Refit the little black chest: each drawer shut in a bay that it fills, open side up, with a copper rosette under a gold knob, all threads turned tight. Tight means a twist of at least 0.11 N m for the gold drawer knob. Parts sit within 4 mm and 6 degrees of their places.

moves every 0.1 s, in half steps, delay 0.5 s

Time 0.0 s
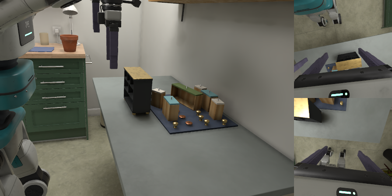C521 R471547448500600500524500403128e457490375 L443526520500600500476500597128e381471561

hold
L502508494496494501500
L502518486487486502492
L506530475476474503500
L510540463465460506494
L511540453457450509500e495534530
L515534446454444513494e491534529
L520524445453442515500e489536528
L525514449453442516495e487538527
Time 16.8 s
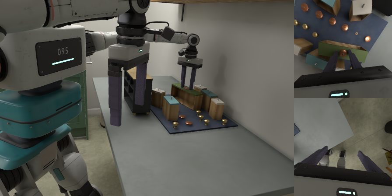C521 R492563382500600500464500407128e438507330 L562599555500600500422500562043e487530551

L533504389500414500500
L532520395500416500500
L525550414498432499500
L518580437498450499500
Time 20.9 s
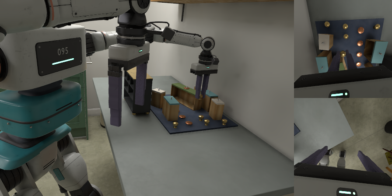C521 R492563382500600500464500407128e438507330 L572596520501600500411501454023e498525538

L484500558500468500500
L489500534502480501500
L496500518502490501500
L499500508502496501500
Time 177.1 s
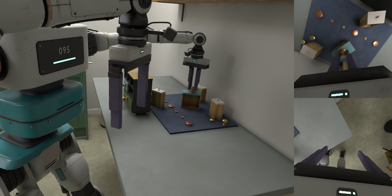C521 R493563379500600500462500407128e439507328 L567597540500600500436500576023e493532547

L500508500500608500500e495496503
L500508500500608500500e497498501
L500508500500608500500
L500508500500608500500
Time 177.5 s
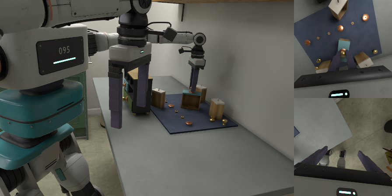C521 R493563379500600500462500407128e439507328 L567598540500600500512500599023e493533547

L500508500500608500500
L500508500500608500500
L500508500500610500500
L500508500500610500500e497498501
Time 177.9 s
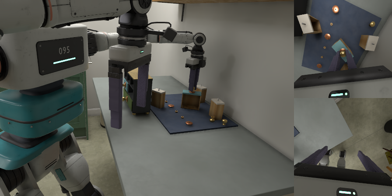C521 R493563379500600500462500407128e439507328 L567598540500600500581500559023e493532548

L500508500500608500500e497494501
L500508500500608500500
L500508500500606500500
L500508500498594499500
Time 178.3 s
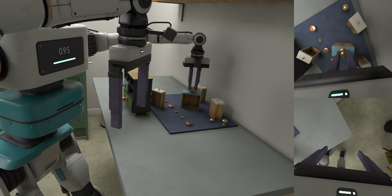C521 R493563379500600500462500407128e439507328 L567598540500600500595500470023e493533547

L499508502498576499500
L500508500500552500500
L500508500500532500511
hold
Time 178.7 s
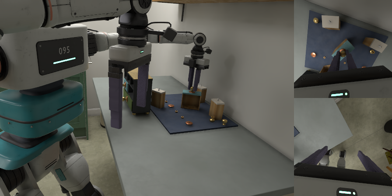C521 R493563379500600500462500407128e439507328 L567598540500600500553500415023e493533547

hold
L500504500500502500500
L500500500500494500500
L500500500500452500500
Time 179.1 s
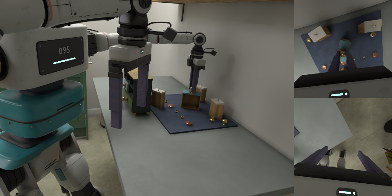C521 R493563379500600500462500407128e439507328 L567598540500600500514500401023e493533548

L500500500500408500500e500494500
L500500500500388500500
L500498500500386500500
L500500500500386500500
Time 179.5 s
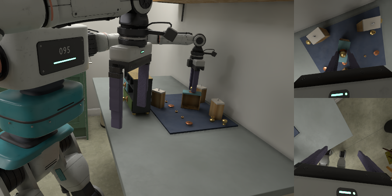C521 R493563379500600500462500407128e439507328 L567599540500600500514500401034e493533548

L500498500500386500500
L500498500499386502500e499494497
L500500500500386500500
L500500500500386500500
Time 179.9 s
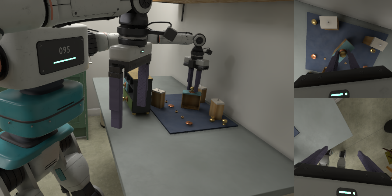C521 R493563379500600500462500407128e439506328 L567599540500600500580500440034e492533548

L499500502499386502500
L500498500499386502500
L501498498500386500500e503494499
L500500500500386500500
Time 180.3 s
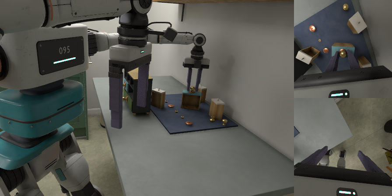C521 R493563379500600500462500407128e439506328 L567598540500600500597500523034e492533548

L500498500500386500500
L498500499500386500500
L500500500500386500500
L500500500500386500500e498494499
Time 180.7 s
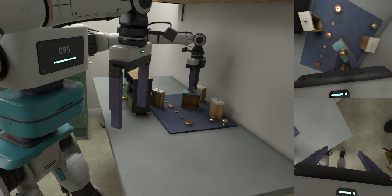C521 R493563379500600500462500407128e439506328 L567598540500600500534500594034e493533548

L500500500499386502500
L500498500498386499500
L500500500500386500500
L500500500500386500500
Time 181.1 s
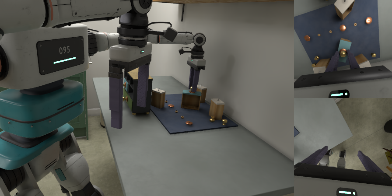C521 R493563379500600500462500407128e439506328 L567598540500600500449500586034e492533548

L501498498500386500500e498492499
L499498502500386500500
L500498500498386499500
L500500500500386500500
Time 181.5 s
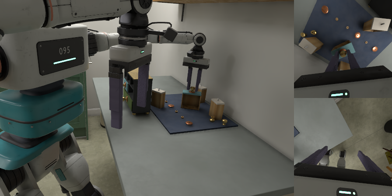C521 R493563379500600500462500407128e439507328 L567598540500600500404500526034e492533548

L500500500500394500478
L500500500500434500500
hold
hold
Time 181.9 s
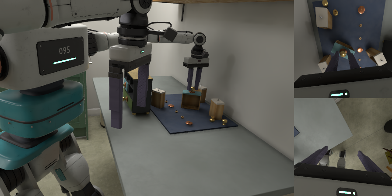C521 R493563379500600500462500407128e439507328 L567597540500600500418500442034e492532548

hold
hold
hold
hold
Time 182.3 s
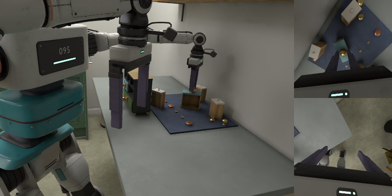C521 R493563379500600500462500407128e439507328 L567597540500600500457500410027e492532548

L501502498
L501506498500506500500
L500506500500542500500
L500506500498582499500e502494501
L500506500498600499500
L500506500500602500500
L500506500500602500500
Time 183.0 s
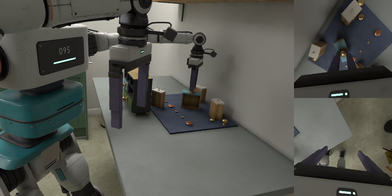C521 R493563379500600500462500407128e439507328 L567597540500600500456500410023e493532548

L500506500500602500500
L500506500500602500500
L500506500500602500500
L500506500500602500500e503496499
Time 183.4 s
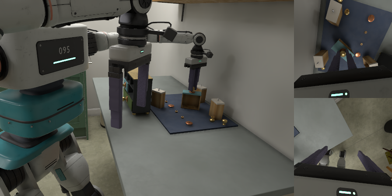C521 R493563379500600500462500407128e439507328 L567597540501600500413500451023e492532548

L500506500500600500500
L499506502500592500500
L499506502500580500500
L499506502500560500500
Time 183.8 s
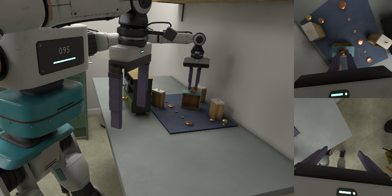C521 R493563379500600500462500407128e439507328 L567598540500600500407500535023e493533548

L499506502500540500500
L499506502500524500500
L499506502500514500500
hold
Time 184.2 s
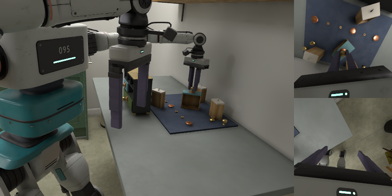C521 R493563379500600500462500407128e439506328 L567598540500600499445500583023e493532547

hold
hold
L499502502
L499500502500502500512
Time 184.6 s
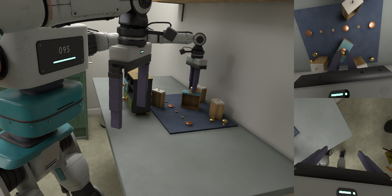C521 R493563379500600500462500407128e439506328 L567598540500600499468501595023e493533547

hold
hold
hold
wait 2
L500500500500498500500
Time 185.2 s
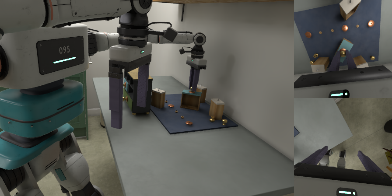C521 R493563379500600500462500407128e439506328 L567598540500600499471501596023e492533548

L500500500500484500500
L500500500500464500500
L500500500502440501500e501494498
L500502500502422501500
L500500500500418500500
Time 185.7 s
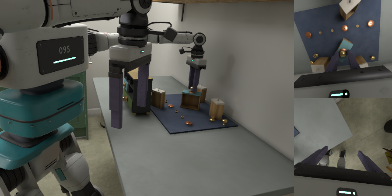C521 R493563379500600500462500407128e439506328 L567598540500600499470501595035e492533548

L499500502498422499500
L500502500500440500500
L500502500500460500477
L500500500500480500500
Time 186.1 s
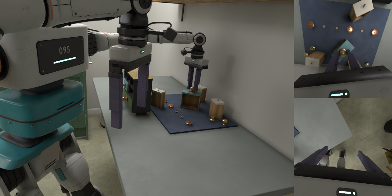C521 R493563379500600500462500407128e439507328 L567598540500600500433500574035e493532548

hold
hold
hold
hold
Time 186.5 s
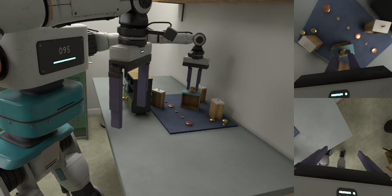C521 R493563379500600500462500407128e439506328 L567598540500600500407500536035e492533548

hold
hold
L499496502500488500500
L498490506500472500500
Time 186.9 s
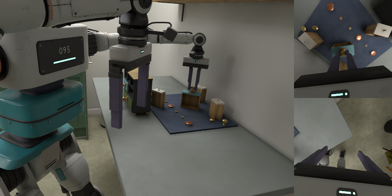C521 R493563379500600500462500407128e439506328 L567598540500600500406500534023e492533548

L497482510500456500500
L495474515500440500500e497488503
L493460527500428500500e494482505
L493450536500424500500
L492454531500430500500
L495466522500440500500
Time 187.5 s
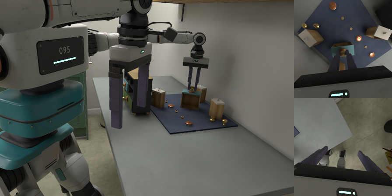C521 R493563379500600500462500407128e439506328 L567596541500600500401500514023e492532548

L498478514500458500500
L498488508500476500500
L499494502502488501500
L500498500502494501500
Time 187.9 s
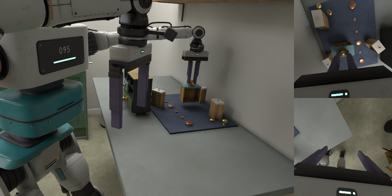C521 R493563379500600500462500407128e439506328 L565586548500600500408500460023e491529549

hold
hold
hold
B498500502
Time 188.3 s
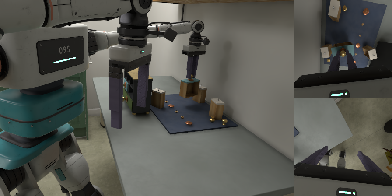C521 R493563379500600500462500407128e439506328 L565583550500600500419500441023e491529549

L500498500 B491500508
B481500518
L497498503498498499500 B470499527
R497498503 L494498505 B461499535
B454498542
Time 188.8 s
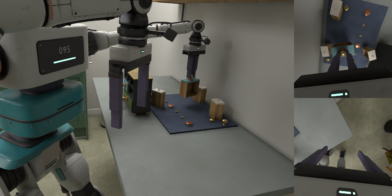C521 R493563379500600500462500407128e439506328 L565583550500600500420500439023e490528549

R499498502 B447498548
L499498502 B442497553
B438497557
B435496560
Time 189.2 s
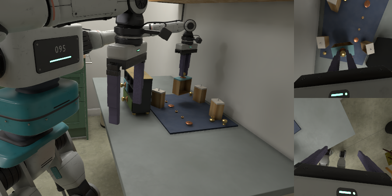C521 R488563388500600500468500405128e436506336 L548583564500600500425500434023e470529560

L498500499 B434496560
B434496560
B437497558
L501498498 B440497555
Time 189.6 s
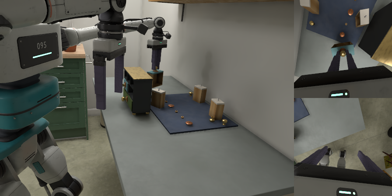C521 R472563410500600500483500401128e429506350 L504583593500600500436500423023e426529577

B445497551
B451498545
B459499538
L504500499 B468499530
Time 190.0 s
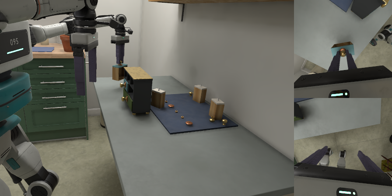C521 R448563432500600500502500400128e417506365 L446583617500600500452500412023e372529587

R503502499 B477499521
B486500512
L505500497
L504502499
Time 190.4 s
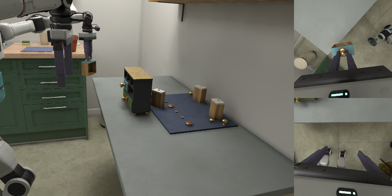C521 R427563446500600500517500401128e407506375 L396583629501600500465500406023e330529589

hold
hold
hold
hold
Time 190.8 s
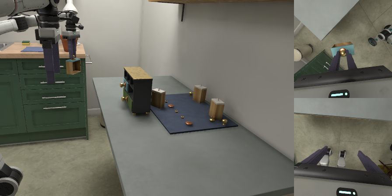C521 R418563450500600500523500403128e403506378 L377583631500600500471500404023e318529587

hold
L505498491501512496500
L509498480502526492500
L514498469506542489500
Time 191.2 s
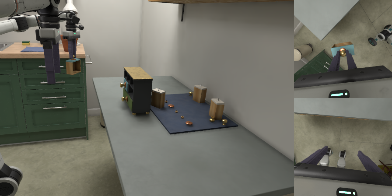C521 R418563451500600500522500403128e403506377 L379583631500600500471500404023e319529588

L522498459507556485500
L525498449511568485500
L526496445514574483500
L526494443518576485500
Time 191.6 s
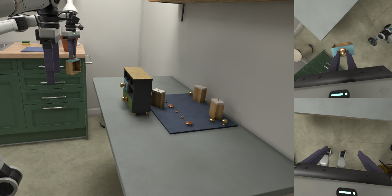C521 R418563451500600500522500403128e403506377 L379583629503600501462502408023e316529588

L526494443519574485500
L529494442524574485500
L527494441526574485500
L526494443529572488500
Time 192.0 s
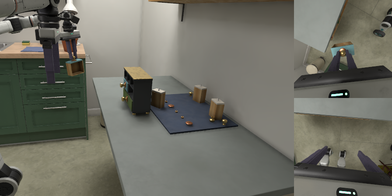C521 R418563451500600500522500403128e403506377 L384583620514599505427514433023e305533589

L528494444531572489500
L529494442535570490500
L528496444539568489500
L531498443541568490500
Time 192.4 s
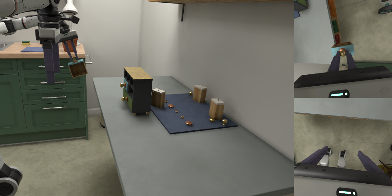C521 R418563451500600500522500403128e403506377 L391581605532594510406532495023e297535588

L531498443542566492500
L531500443546564494500
L533502443549562492500
L533504443550560495500
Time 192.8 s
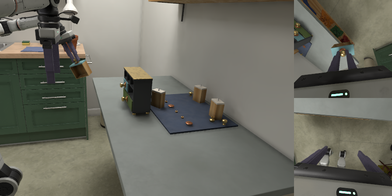C521 R418563451500600500522500403128e403506377 L396580594544589514418533546023e293536588

L533504441554560496500
L535506442556558497500
L535508442558554495500
Re500500500 L538510441560552496500e545492504
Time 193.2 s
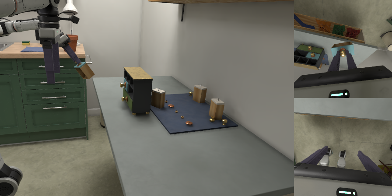C521 R418563451500600500522500403128e403506377 L404580582557580518455512588023e293537588

L538512441561550499500e556488503
L539510443563548499500
L537516443565546500500
L540514441567544500500
